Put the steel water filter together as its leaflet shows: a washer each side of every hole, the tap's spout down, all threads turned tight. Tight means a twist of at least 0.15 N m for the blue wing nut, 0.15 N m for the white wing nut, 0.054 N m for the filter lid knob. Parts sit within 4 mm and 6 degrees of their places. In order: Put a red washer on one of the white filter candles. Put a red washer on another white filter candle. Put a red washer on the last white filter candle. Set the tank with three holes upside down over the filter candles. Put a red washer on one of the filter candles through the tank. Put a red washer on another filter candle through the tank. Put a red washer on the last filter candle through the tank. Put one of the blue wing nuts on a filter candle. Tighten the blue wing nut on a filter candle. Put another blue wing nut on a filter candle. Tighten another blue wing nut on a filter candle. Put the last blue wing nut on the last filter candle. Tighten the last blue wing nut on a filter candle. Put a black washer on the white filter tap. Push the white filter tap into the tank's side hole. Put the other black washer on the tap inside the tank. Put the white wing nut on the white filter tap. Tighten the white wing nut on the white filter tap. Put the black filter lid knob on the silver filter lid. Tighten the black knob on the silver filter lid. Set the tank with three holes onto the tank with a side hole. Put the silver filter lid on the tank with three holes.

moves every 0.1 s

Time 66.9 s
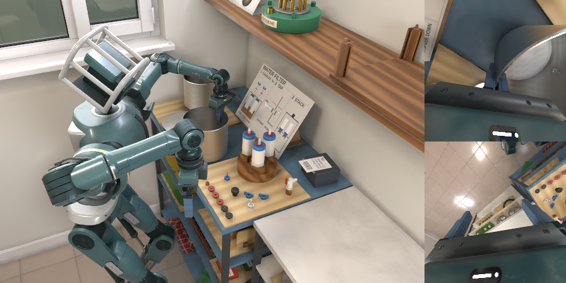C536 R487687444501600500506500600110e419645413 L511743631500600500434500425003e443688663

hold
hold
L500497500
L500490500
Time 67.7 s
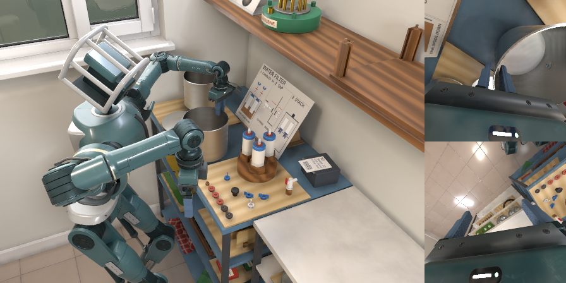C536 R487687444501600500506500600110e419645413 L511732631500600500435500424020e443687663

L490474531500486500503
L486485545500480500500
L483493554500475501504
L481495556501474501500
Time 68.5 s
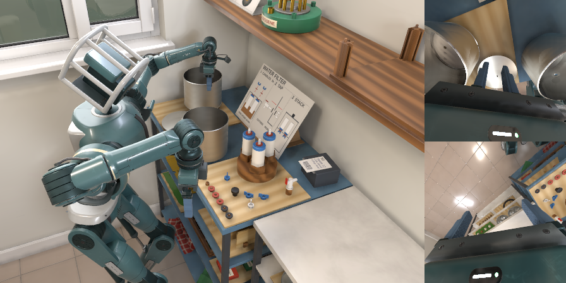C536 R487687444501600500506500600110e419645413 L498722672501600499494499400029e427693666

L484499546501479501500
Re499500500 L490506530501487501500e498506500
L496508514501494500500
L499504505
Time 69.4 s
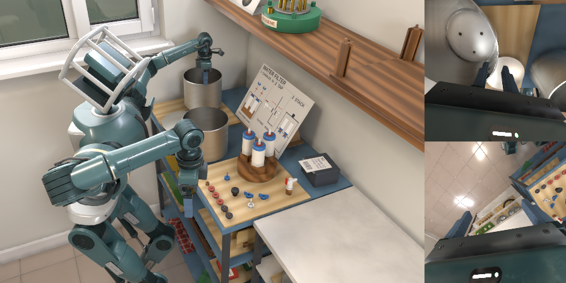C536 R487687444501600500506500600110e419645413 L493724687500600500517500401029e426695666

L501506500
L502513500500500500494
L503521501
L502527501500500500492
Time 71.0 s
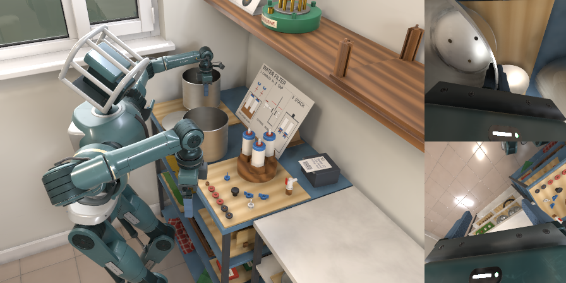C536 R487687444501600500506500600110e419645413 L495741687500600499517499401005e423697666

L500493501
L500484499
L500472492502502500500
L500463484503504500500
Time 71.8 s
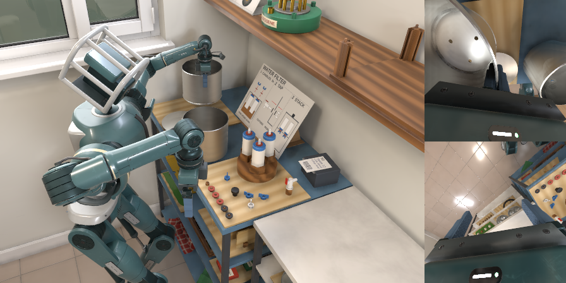C536 R487687444501600500506500600110e419645413 L493722674500600498508498400004e424696666

L499485486502503501500
L499486487502503500500
L499485487502503500500
Re500500500 L499485488502502500500e500491500
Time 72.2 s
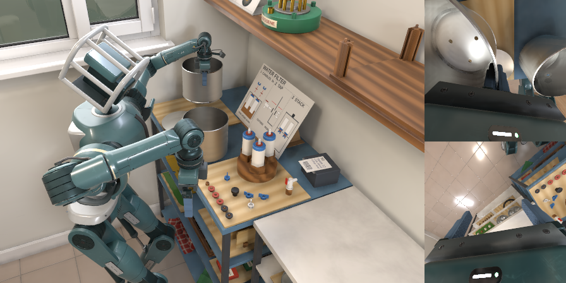C536 R487687444501600500506500600110e419645413 L493717669500600498504498400004e425695666

Re500500500 L499486489502502500500e498488500
Re500500500 L499487488503502500500e498487500
L499486488503503500500e499489499
Re500498500 L499486488502503500500e500489500
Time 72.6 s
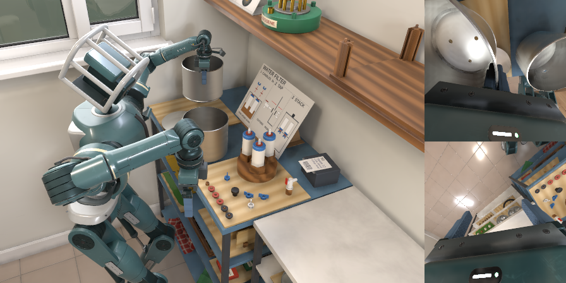C536 R487687444501600500506500600110e419645413 L493713664500600498500498400004e424690666

Re500499501 L499486489502502500500e500489499
Re500500502 L499486487502503500500e501489499
L499483485502503500500e501489498
L499483484502503499500e500489499
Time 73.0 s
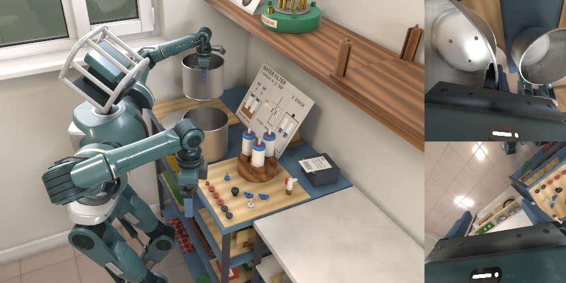C536 R487687444501600500506500600110e419645414 L492708658499600498497498400004e424685666

L499483484503503499500e501486498
L498480479502505499500e500481497
L497476470502506500500e496467494
L497474463502507500500e491449488
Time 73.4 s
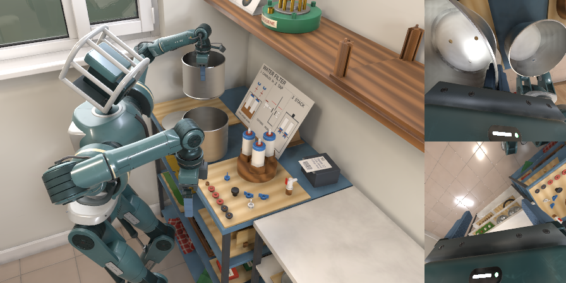C536 R487687444501600500506500600110e419645414 L491702650500600497491497400004e424677665

L497475459503508499500e489439481
L497479457503508499500e490443477
L496482457502508499500e496456479
L496487456502507499500e502469484
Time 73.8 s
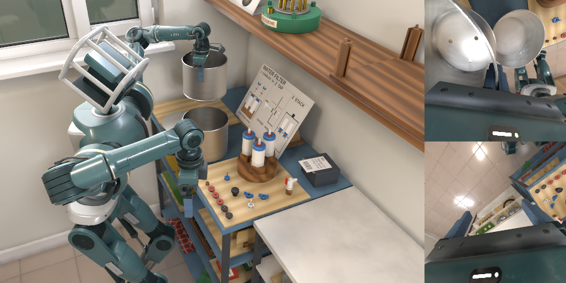C536 R487687444501600500506500600110e419645414 L489693630499600498478498402004e421656657

L496492456502507499500e505475486
L496496455502507499500
L496499455502507499500
L496501455502507499500
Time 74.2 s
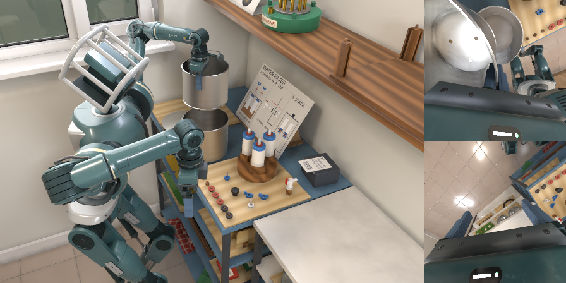C536 R487687444501600500506500600110e419645414 L488693613499600499469498405004e425647652

L496503455501507499500e514482484
L497504455501507499500e516482482
L497504456502507499500
L497505467502505499500
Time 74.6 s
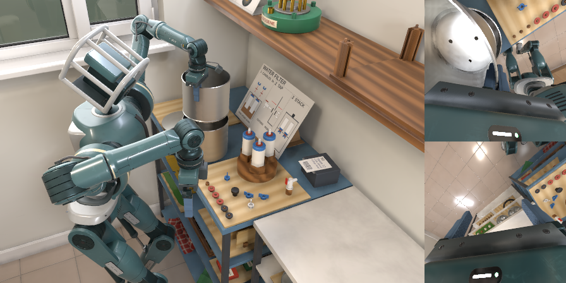C536 R487687444501600500506500600110e419645414 L486696592498600499459498409004e431640645

L499507483
L500505496
L501501501502500498500
hold
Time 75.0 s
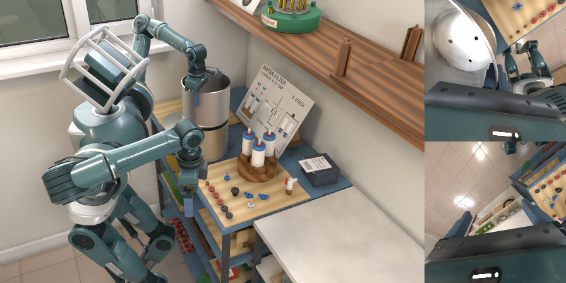C536 R487687444501600500506500600110e419645414 L486698590499600498458498409004e433638643

hold
L500498500503499499500
L499500500504499498500
L499503499504499498500
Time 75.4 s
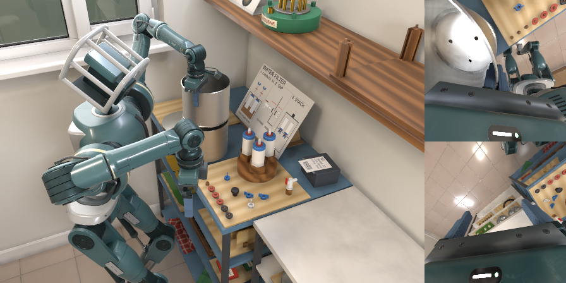C536 R487687444501600500506500600110e419645414 L485699589500600500458500409004e433637642

L499507499504499498500
L500510499503499499500
L500509500
L500505500
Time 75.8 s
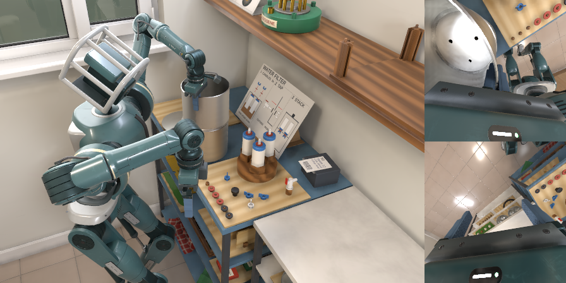C536 R487687444501600500506500600110e419645414 L486703589501600501460501409004e434637641

hold
L500499500
hold
hold
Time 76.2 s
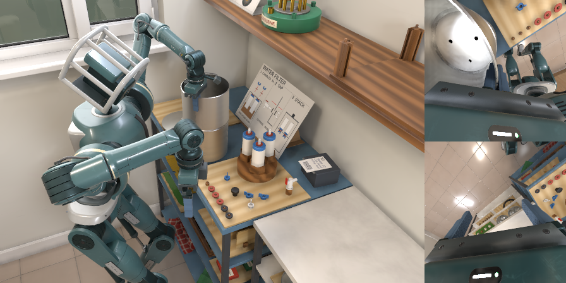C536 R487687444501600500506500600110e419645414 L485704589500600501460501409004e434637641

R496505499506507501500 L500500501500500500518
R492510498513514503500
R488515497521523505500
R486519497527529507500
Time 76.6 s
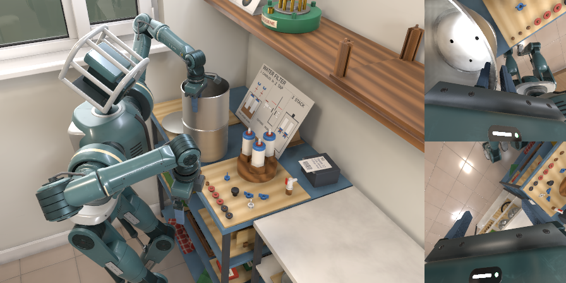C536 R483691443499597522531479593110e416652409 L486704589500600501460501409022e434638642

R487520499530531509500
R489519502530529511500
R494514506525523511500e500575481
R498510508519516510500e513576489
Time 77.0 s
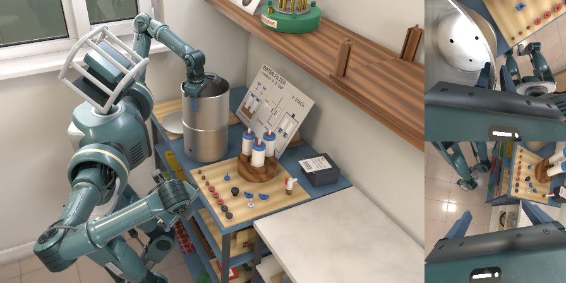C536 R480698444501581559566455561110e412681398 L485704589501600501460501409022e434637642

R499508509516512510500e522577498 L500501500
R499509508518512511500e518570505
R502509513524514515500e507558509
R504510519529516521500e499551512
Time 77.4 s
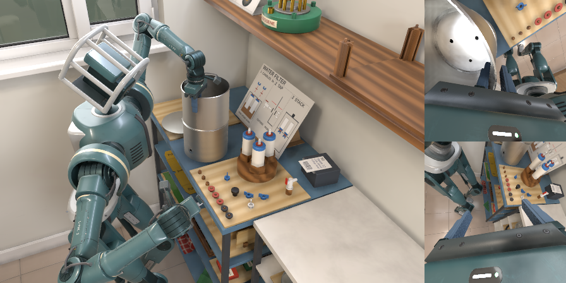C536 R480702448501564577581454537110e418710399 L485704589500600501460501409022e434637642

R508508525532515526500e497542513
R511505529532511529500
R514502532531507532500
R516499535529503534500e510526512
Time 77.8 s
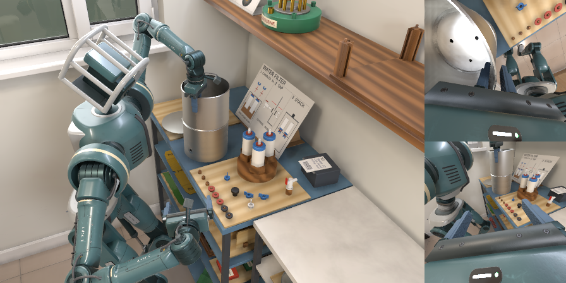C536 R484704460498522597598483506110e418725404 L485704589501600501460501409022e434637642

R517497538526499535500e518526514
R518495541524495537500
R519493543521491538500
R519492546518487539500
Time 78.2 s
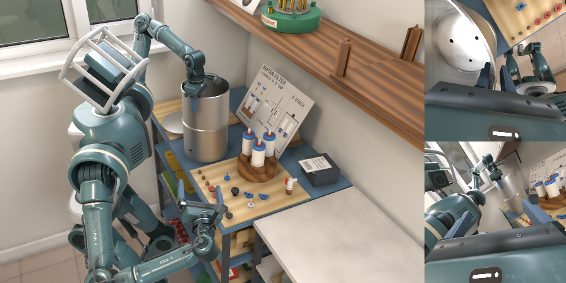C536 R493702479489479597590539519110e427735410 L485704589501600501460501409022e434637642

R519492550513484539500
R518492553510483539500
R516492555506481539500
R513493557503480539500
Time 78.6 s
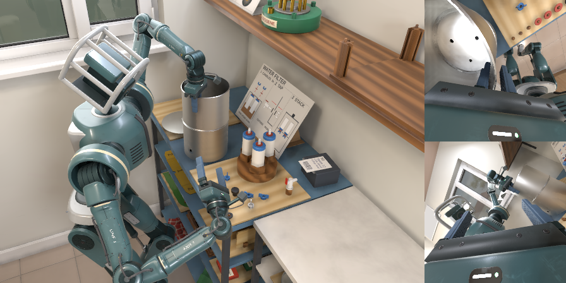C536 R500698502482458589547576546110e442742421 L485704589501600501460501409022e434637642

R511496559499479539500
R509498561496478539500
R507500562493478538500
R505503563490479538500
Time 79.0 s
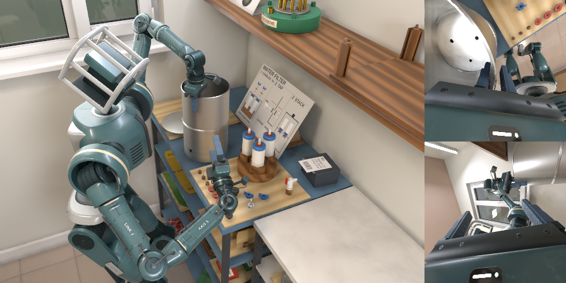C536 R503698527479452585483588545110e456743432 L485704589500600501460501409022e434637642

R502507563486480537500
R499511562484481537500
R498515560481482537500
R497519558479484536500
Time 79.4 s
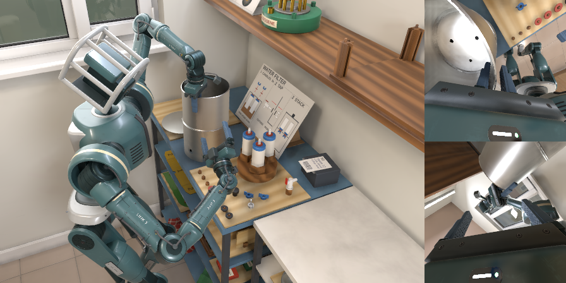C536 R503703553478462590430570513110e470737442 L485704589500600501460501409022e434637642

R497523555476487535500
R496528552475489535500
R497531547473492535500
R498533541473495532500
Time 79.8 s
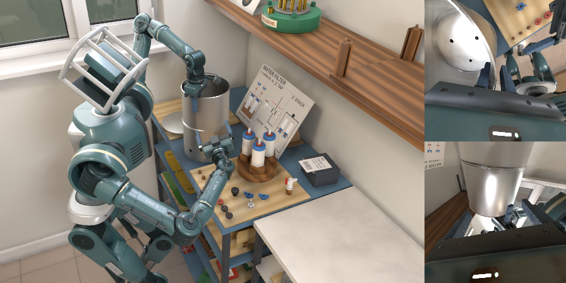C536 R501714575479485596405526483110e481725451 L485704589500600501460501409022e434637642

R499528530477497525500
R500521520483499518500
R501511510491500509500
R500504503497500503500
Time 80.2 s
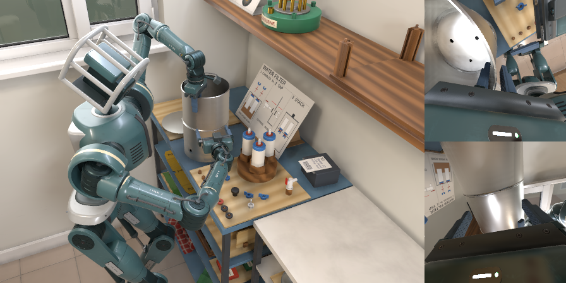C536 R501722582479500598402500479110e487715458 L485704589500600501460501409022e434637642

R500500500
hold
hold
hold
R499498515 L500493500
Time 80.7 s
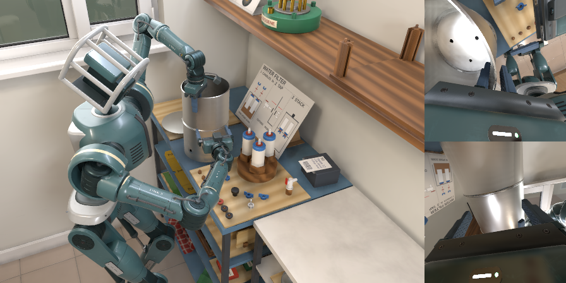C536 R501722582479500598402500479110e487714458 L485704589500600501460501409022e434637642

R498496528 L500485500
R498497523 L500475500e500502503
R500499508 L499468501500499500503e500504505
L495464504497495499500e491506508
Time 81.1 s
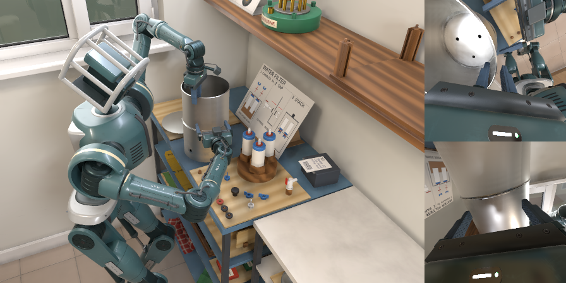C536 R500721590478500598402500478110e489714465 L485692589501600501461501408025e433638643

L489464510494490499510
L477471522487482499500
L468480530481475499510
L468489530481475500500
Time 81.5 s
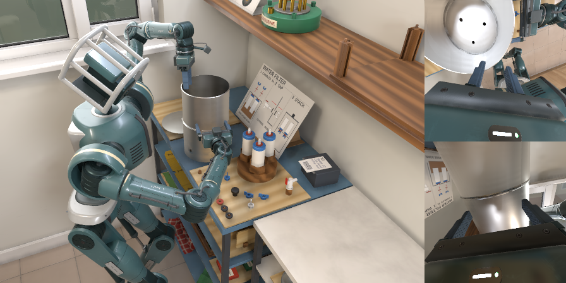C536 R500721590478500598402500478110e489714465 L475681599505598480487481403044e421650654

L474494526483478502500
L479496522485480503509
L485498518488484503500
L492501512493490503500
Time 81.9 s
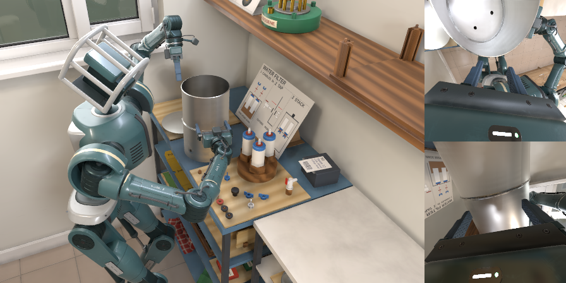C536 R500721590479500598402500479110e489714465 L467680608509592463512462408053e420677665

L497502507497494503500e503516503
L497502506497495502500e474494498
L495503509495494502500e460490496
L495503510494494501500e466494495
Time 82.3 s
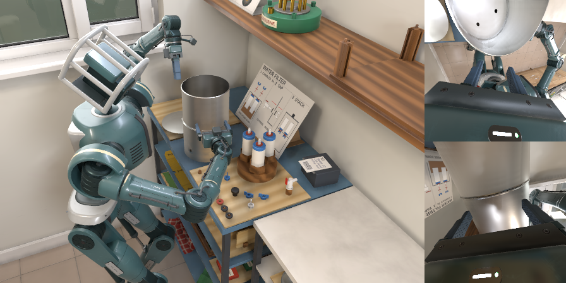C536 R500721590478500598402500478110e489714465 L465681611510590458520457412053e413679665

L497503509495494502500e474498496
L497502508495494502500e476497495
L496502508495494502500e476497494
L496502508495495501500
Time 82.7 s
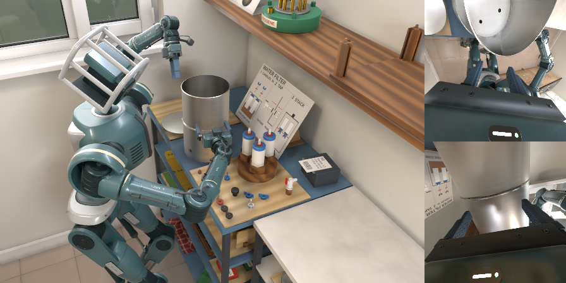C536 R500721590478500598402500478110e489714465 L464682614511587452529451418053e403678663

L496505514493492503510e473497491
L495512526485484508500e457493483
L495520537478478512515
L498527542474476515500
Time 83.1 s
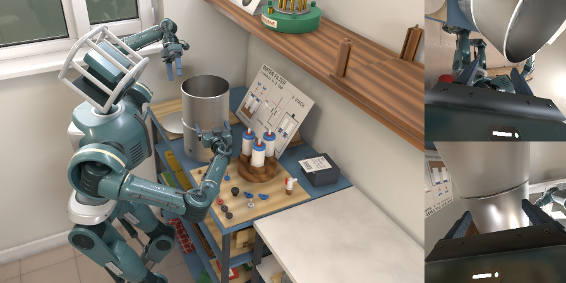C536 R500721590478500598402500478110e489714465 L463686623514577438549440437071e388677657

L503531542473477517510
L507533538473479519500
L511534532473481521510
L518535524472484523500
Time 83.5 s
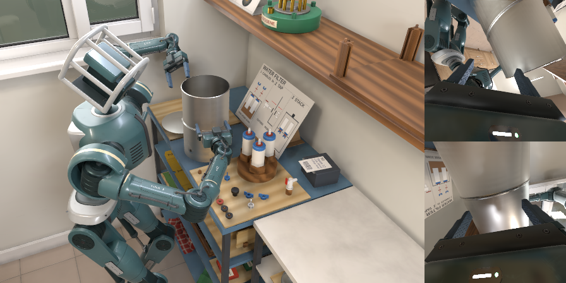C536 R500721590479500598402500479110e489714465 L466701641520547414581443487090e386677656

L525535516471486525510
L533534505472489525500
L538533496472491525510
L541532490473494525500
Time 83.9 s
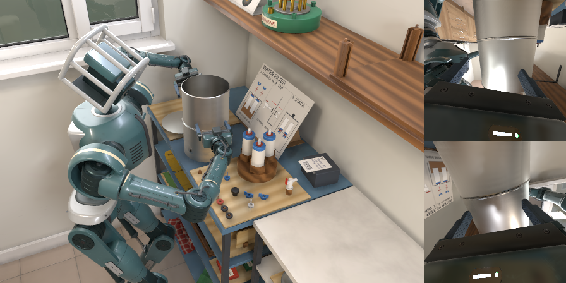C536 R500721590479500598402500479110e489714465 L479713643521519404595473515108e402681663

L538529487476496522500
L527518484485498514500
L514508485493499507500
L504502491
